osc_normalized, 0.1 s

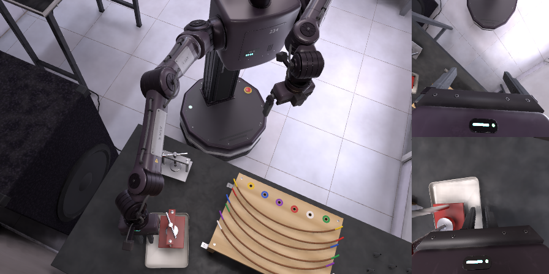R 634 -608 26, 34 0 -94, -35 -93 -13, 22. L 435 -85 245, 0 0 -100, 0 100 0, 110. Camera 800 -546 1074, -38 21 -90, 36 93 7

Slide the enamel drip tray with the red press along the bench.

[0.002, 0.002, -0.006, 0.000, 0.000, 0.000, 1.00, 0.000, 0.000, 0.000, 0.000, 0.000, 0.000, -1.00]
